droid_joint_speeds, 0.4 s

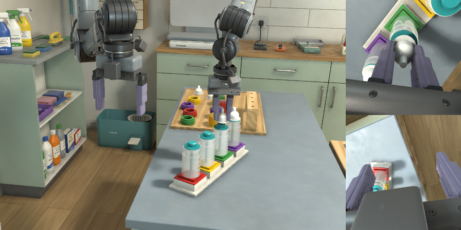R joints 1 1 30 114 0 -115 40, 369 -436 282, 0 0 -100, -94 -35 0, 94. L joints 67 -3 -106 67 -67 -16 -73, 415 -52 165, 0 0 -100, -80 -59 0, 27. Torso joints 719. Base. Camera 1040 -1088 605, -58 74 -35, 78 62 2

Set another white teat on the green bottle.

[0.00, 0.00, 0.00, 0.00, 0.00, 0.00, 0.00, 0.00, -0.04, -0.03, -0.03, -0.07, 0.05, 0.00, -0.04, 0.73, 0.000, 0.000, 0.000, 0.000]
